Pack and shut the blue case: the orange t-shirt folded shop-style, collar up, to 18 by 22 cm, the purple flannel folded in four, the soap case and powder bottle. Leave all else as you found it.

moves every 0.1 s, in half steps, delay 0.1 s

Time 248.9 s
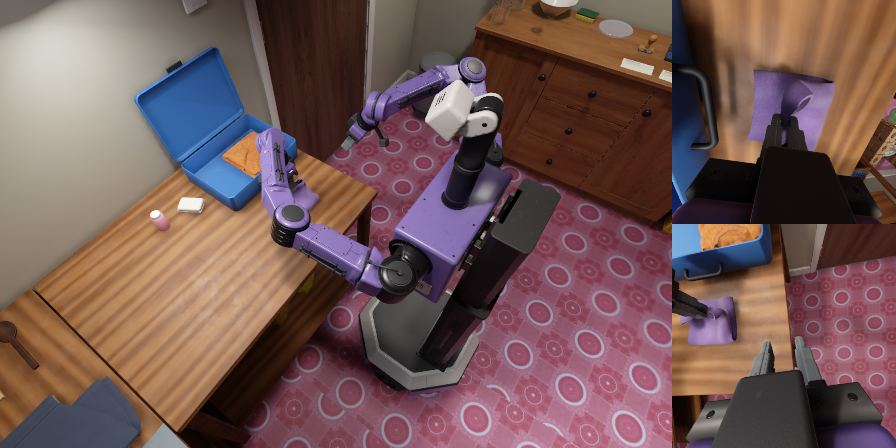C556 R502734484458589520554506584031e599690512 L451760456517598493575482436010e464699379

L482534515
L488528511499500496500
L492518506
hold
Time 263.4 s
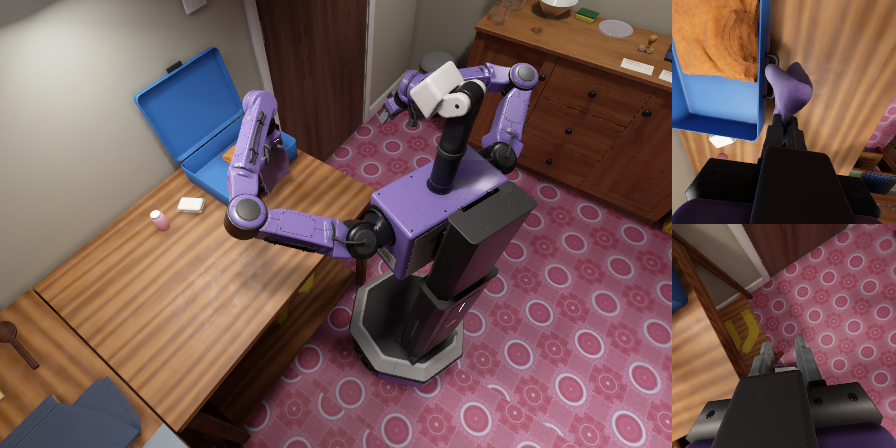C556 R538734516469588535583507555031e639691504 L438723460493600506576509435009e439683374

L476498436498488499500 B502500476
R498500499 L476500436498488499500 B502500477
R496500499 L475500438498488499500 B502500478
R494500498500498500500 L475500438498488499500 B502500479
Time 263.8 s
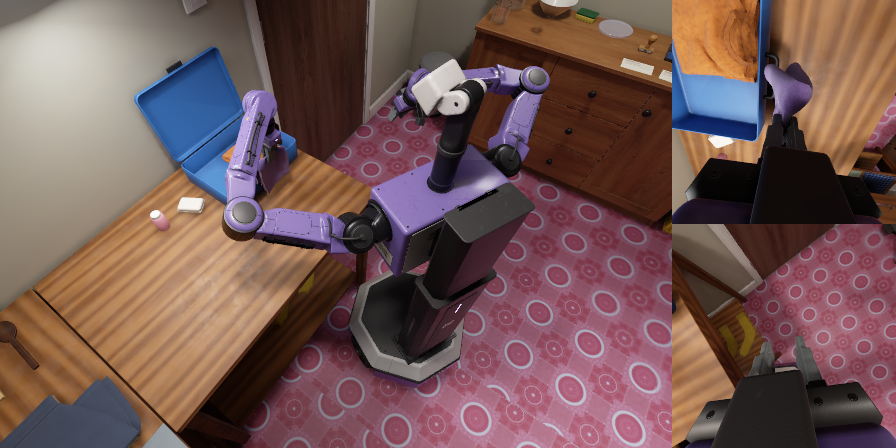C556 R547734518472588537587507549031e646691499 L438723460494600505576508436009e436687375

L476500441498488499500 B501500479
R496500499 L479500444500490500500 B501500480
R496500499 L481500447500490500500 B501500482
R494500500 L480500448498490499500 B502500484
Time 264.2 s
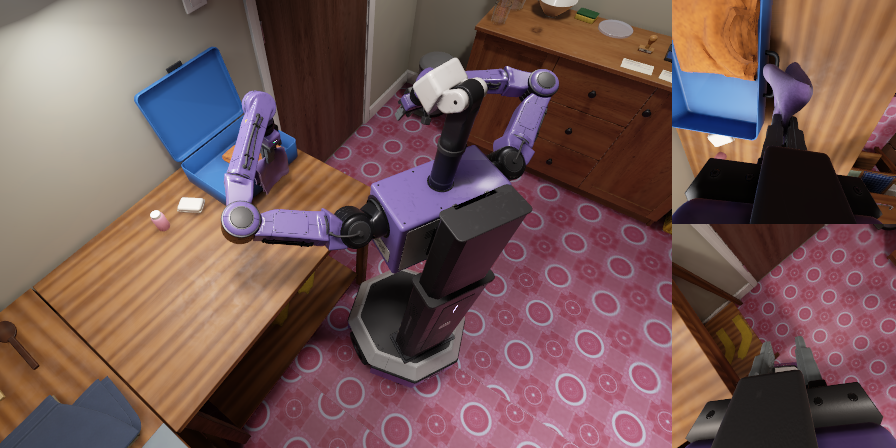C556 R553734519474588539589507545031e651691495 L438723459494600505576508436009e434692376

R492500499500498500500 L479500452498490499500 B502500485
R492500499 L482500455498492499500 B501500486
R494500500 L485500459498492499500 B501500487
R494498498500498500500 L486498461 B501500489
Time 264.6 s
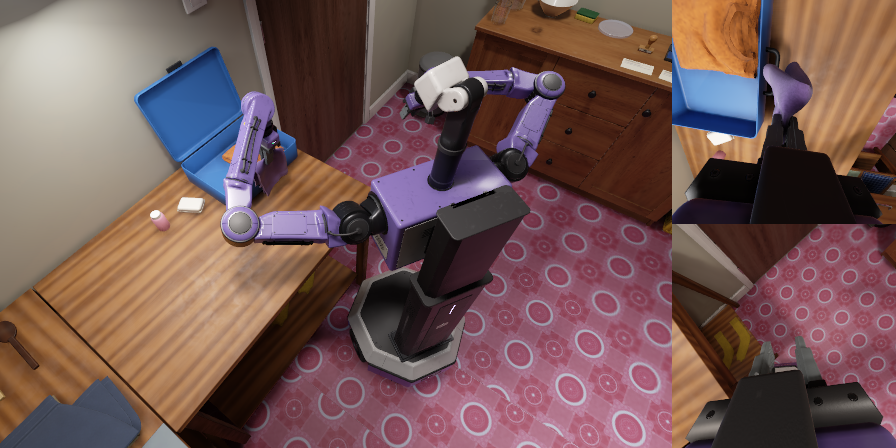C556 R558734520475589540591507541031e655690492 L437723458494600505577508437009e433697376

R492498499 L487500466498494499500 B501500491
R492500499500498500500 L487502470498494499500 B500500492
R490500499500498500500 L488500473498494499500 B500500494
R492500499 L493500478 B500500496
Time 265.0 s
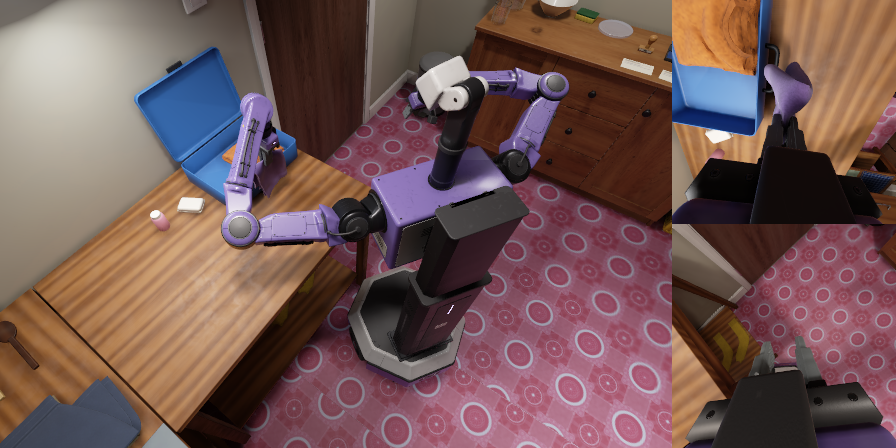C556 R560734521476589540592507540031e656690490 L436723456494600505578508437009e432701376

R490500499500498500500 L494500481500496500500
R489500500500498500500 L495500485
L495500490
R494500500500498500500 L496500492
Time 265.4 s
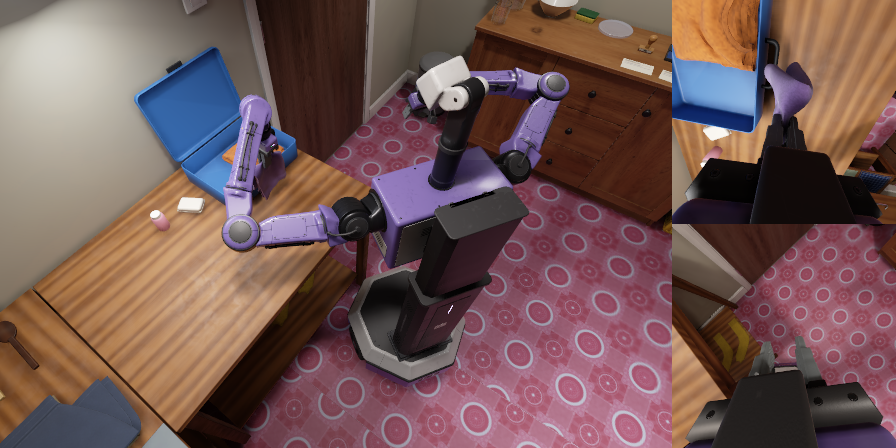C556 R559734521476589540591507540031e656689490 L436723454493600505578508439009e432704375

R496500499 L498500495498498499500
hold
R498500499
hold
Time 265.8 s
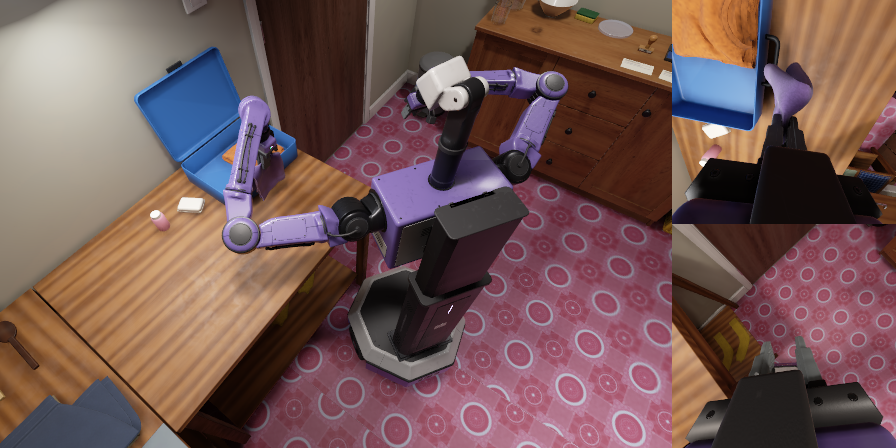C556 R559734521476589540591507541031e655689490 L435723453493600505579508439009e432705375

hold
hold
hold
hold
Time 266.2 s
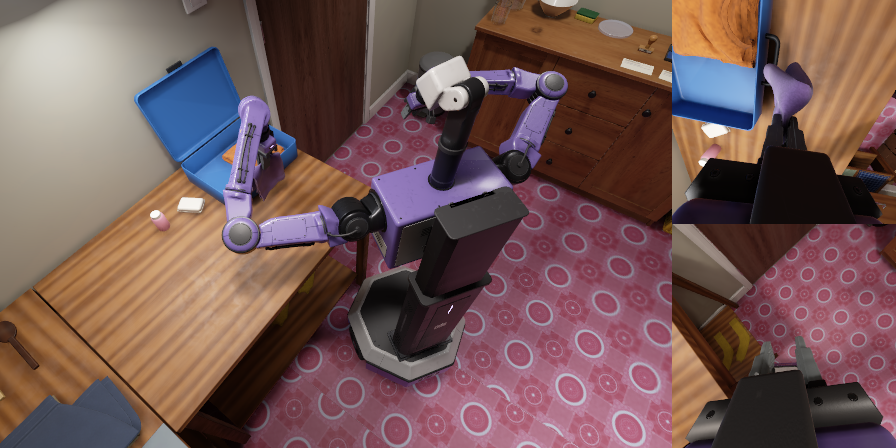C556 R558734521476589540591507541031e655689490 L435723453493600504579508439009e432705375

hold
hold
hold
hold
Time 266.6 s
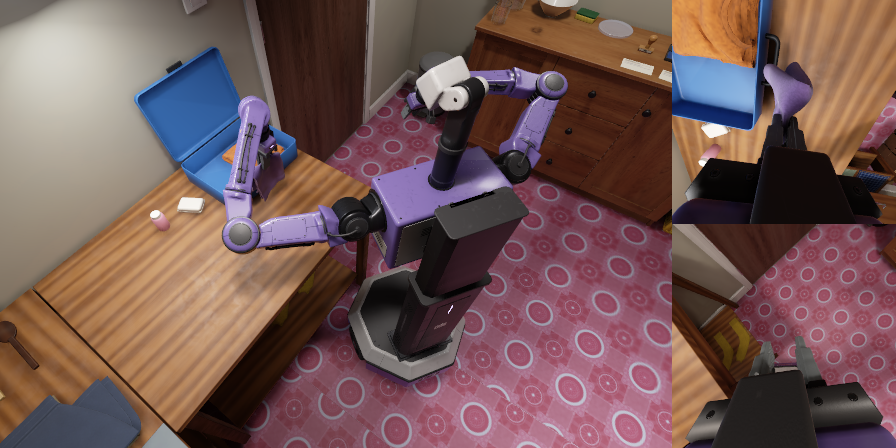C556 R558734521476589540591507541031e655689490 L435723453493600504579508439009e432705375

hold
L489494500
L478490501500498500500
L461482503502498501500
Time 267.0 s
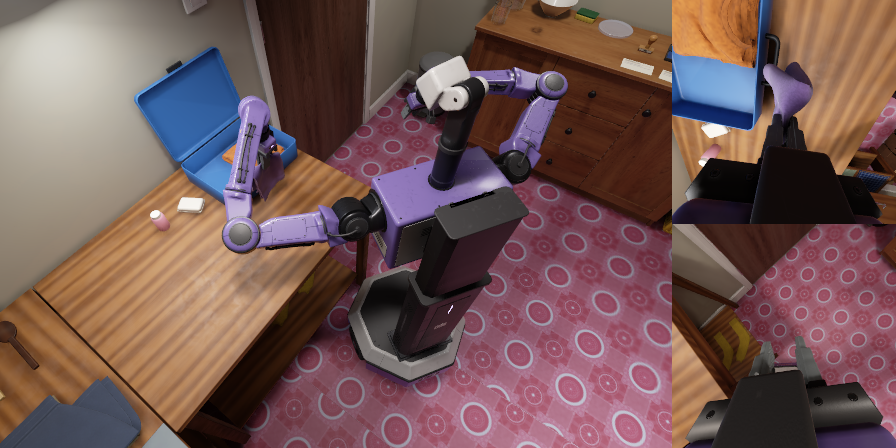C556 R558734521476589540591507541031e655689490 L435723453493600504579508439009e432705375

L447480507502496501500
L435480511503496503500
L431484516503496503500
L429490522504496506500
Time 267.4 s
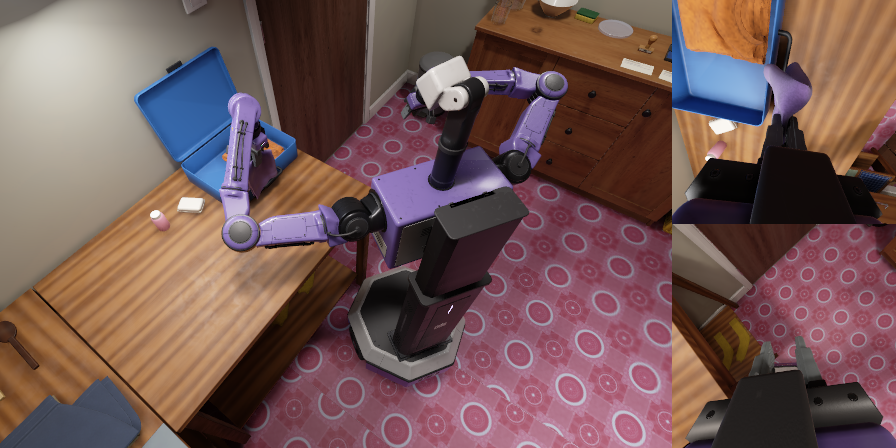C556 R558734521476589540591507541031e655689490 L427721454493600505580509441009e432703376

L429494526504498506500
L429498528504498506500
L430500531504500506500
L431500533506500506500
